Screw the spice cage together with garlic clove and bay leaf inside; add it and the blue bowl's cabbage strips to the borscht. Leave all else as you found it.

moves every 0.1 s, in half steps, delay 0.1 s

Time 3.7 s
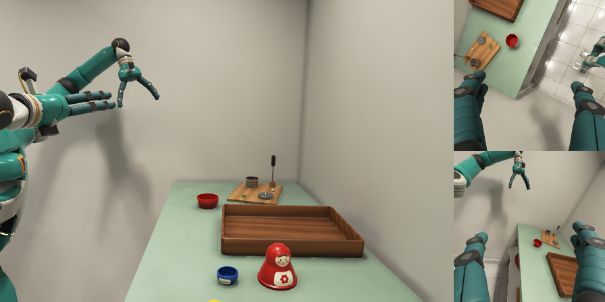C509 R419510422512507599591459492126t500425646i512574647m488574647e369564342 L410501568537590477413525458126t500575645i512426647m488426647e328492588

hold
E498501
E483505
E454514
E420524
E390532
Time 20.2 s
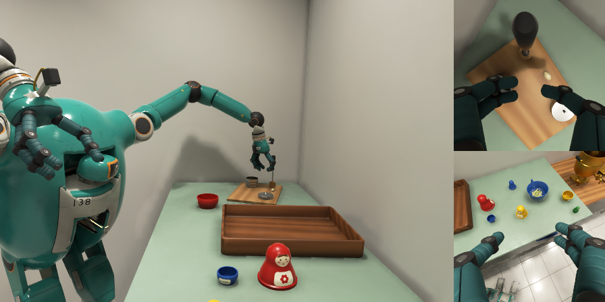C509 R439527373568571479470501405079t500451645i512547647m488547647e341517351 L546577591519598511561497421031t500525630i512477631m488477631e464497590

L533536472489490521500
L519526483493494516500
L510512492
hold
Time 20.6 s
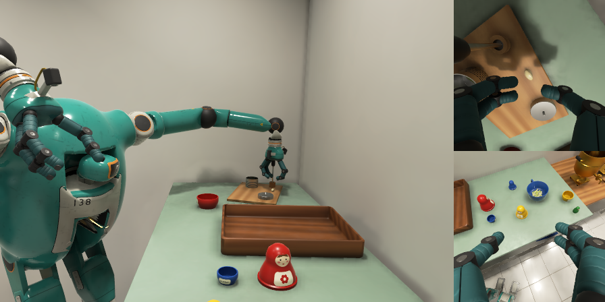C509 R440527373568571479470501405079t500451645i512547647m488547647e341517351 L553585584500600500567500426031t500525630i512477631m488477631e478521585

hold
hold
hold
L498510500t500499499i500501500m500501500
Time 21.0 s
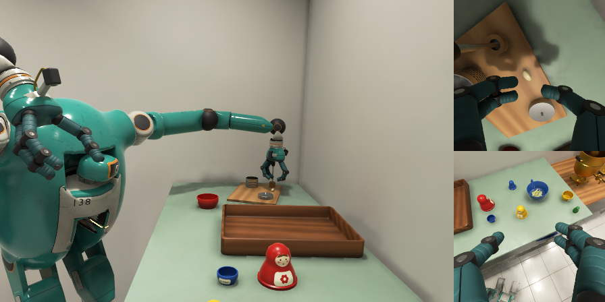C509 R439527373568571479470501405079t500451645i512547647m488547647e341517351 L553585584500600500567500426031t500525630i512477631m488477631e479522585

L496522500
L496536500t500499500
L496548500
L498548500
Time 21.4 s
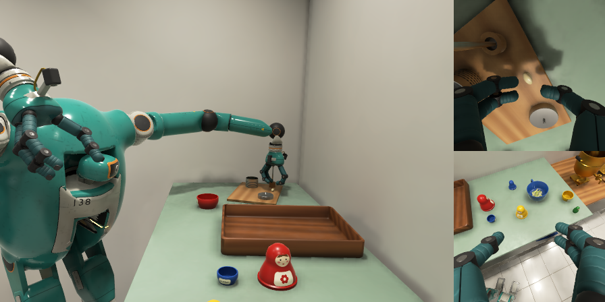C509 R439527373568571479470501405079t500451645i512547647m488547647e341517351 L552593584500600500567500426029t500524630i512478630m488477631e479524585

L498540500
L498528502
L500516500
hold
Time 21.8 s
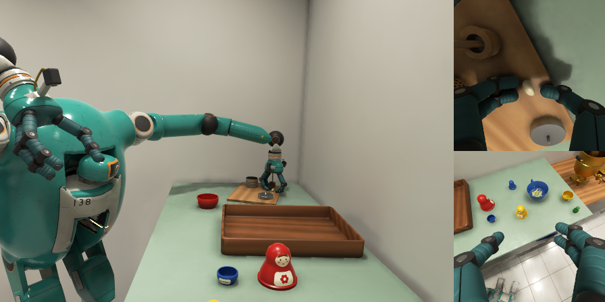C509 R439527373568571479470501405079t500451645i512547647m488547647e341517351 L552599584500600500567500426029t500524630i512478630m488477631e479527585

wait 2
Lt500496500i500505500m500505500
L500504500
Lt500496500
L498502500t500497500i500505500m500505500
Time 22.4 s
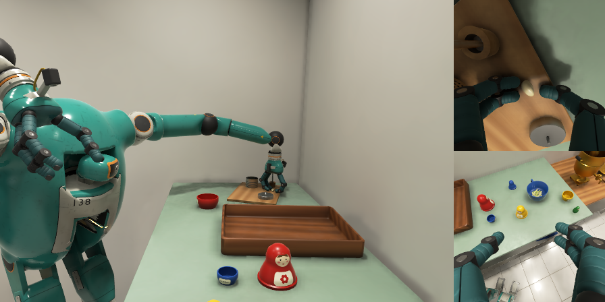C509 R439527373568571479470501405079t500451645i512547647m488547647e341517351 L552599584500600500567500426024t500522629i512480630m488480630e479527585

Lt500497500i500505500m500505500
Lt500497500m500505500
Lt500496500i500505500m500505500
Lt500496500i500505500m500505500
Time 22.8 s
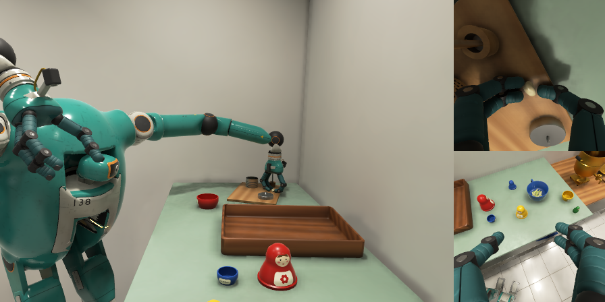C509 R439527373568571479470501405079t500451645i512547647m488547647e341517351 L552599584500600500567500426015t500518629i512486630m488486630e479527585

Lt500496500m500505500
Lt500496500i500505500m500505500
Lt500501500i500505500m500505500
Lt500499500i500500499m500500499
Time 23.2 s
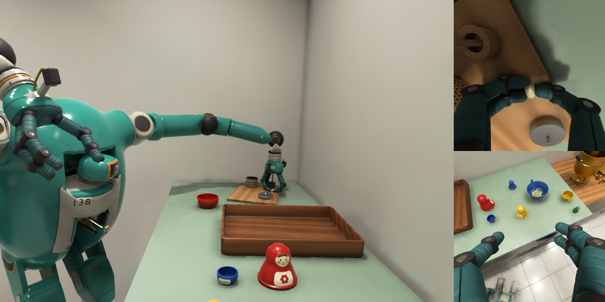C509 R439527373568571479470501405079t500451645i512547647m488547647e341517351 L552599584500600500567500426008t500516630i512490631m488490631e479527585

Lt500497498i500501499m500501499
Lt500496498
Lt500496498i500502499m500503499
hold
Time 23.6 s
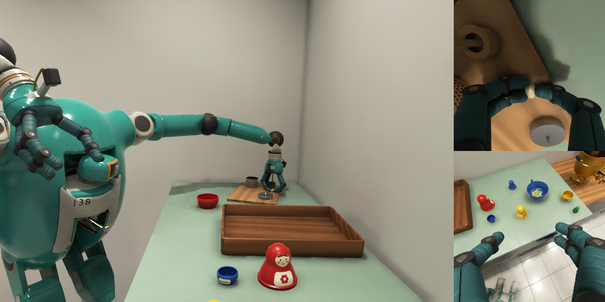C509 R439527373568571479470501405079t500451645i512547647m488547647e341517351 L552599584500600500567500426007t500515629i512491630m488491630e479527585

hold
L502498500
L502492500
L500478500
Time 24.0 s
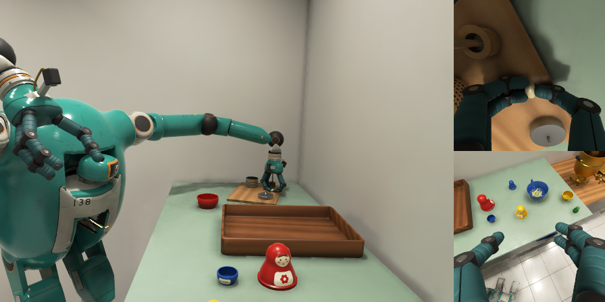C509 R439527373568571479470501405079t500451645i512547647m488547647e341517351 L552599584500600500567500426007t500515629i512491630m488491630e479527585

L498462502500500498500
L492446510504502492500
L481438519509504488500
L468436530513508479500
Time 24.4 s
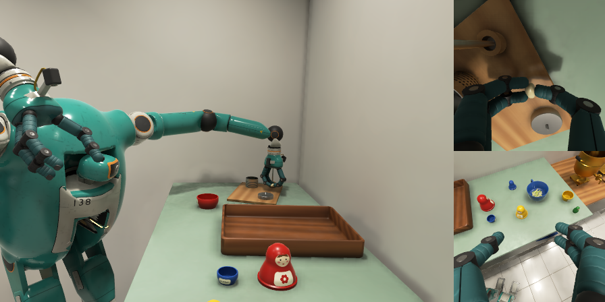C509 R440527373568571479470501405079t500451645i512547647m488547647e341517351 L551589585504600503566499425007t500515629i512491630m488491631e474517589

L458444538517514473500
L448462545522516467500
L441482551526516465500e438368467
L446504549526514467500
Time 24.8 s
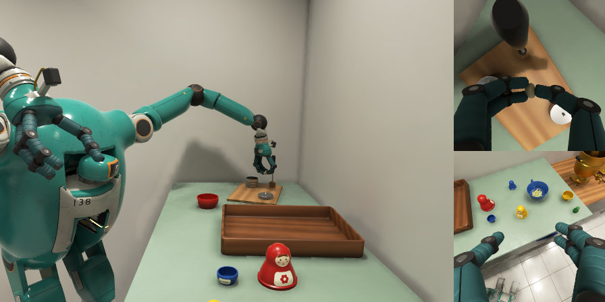C509 R439527373568571479470501405079t500451645i512547647m488547647e341517351 L542579594526595516558498419007t500515629i512491630m488491631e460486586

L456520542521512471500
L467530526513510481500e506470462
L479526513509506488500e505494486
L490520506504502492500e502506504
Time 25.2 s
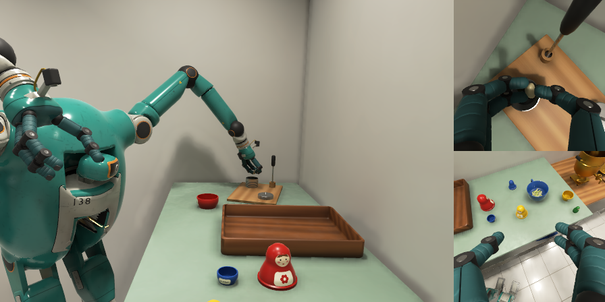C509 R439527373568571479470501405079t500451645i512547647m488547647e341517351 L534583602545585526550500414007t500515629i512491630m488491631e458478580

L498514500
hold
hold
hold
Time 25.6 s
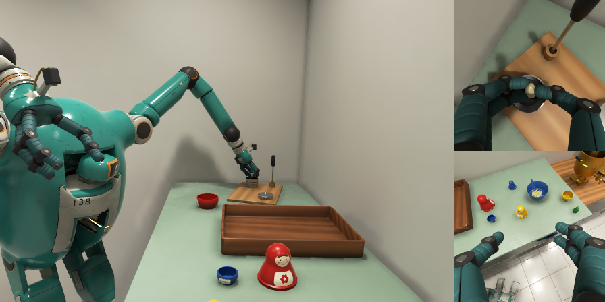C509 R439527374568571479470500405079t500451645i512547647m488547647e341517351 L533585603547584527550500413007t500515629i512491630m488491631e459479581

L500500500
Lt500497499
Lt500499500i500501500m500501500
L500500500t500501500i500499500m500499500
L500498500t500502500i500498500m500498500
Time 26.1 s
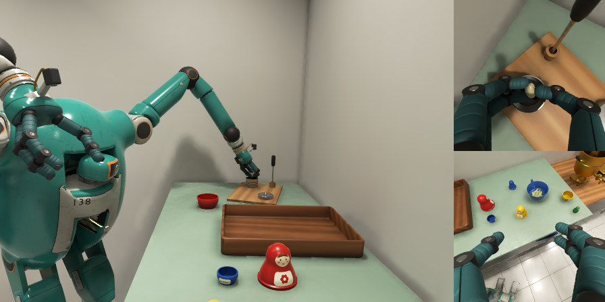C509 R439527373568571479470501405079t500451645i512547647m488547647e341517351 L533585603547584527550500413007t500515629i512491630m488491631e459479581

L500496500t500503500i500497500m500497500
L500496500t500504500i500496500m500496500
L500496500t500509501i500489500m500488500
L498494500t500509500i500487500m500487500
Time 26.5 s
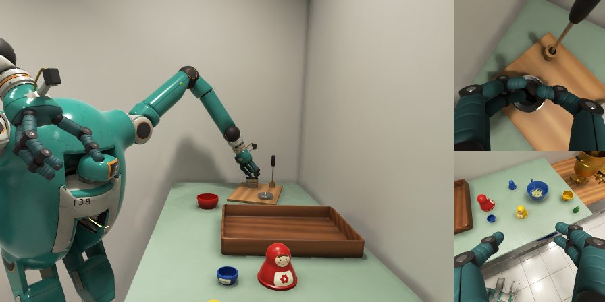C509 R439527373568571479470501405079t500451645i512547647m488547647e341517351 L533585603547584527550500413014t500519630i512487630m488487631e459479581

L496488498t500506500
L490480496
L488474493
L488476493e482482495
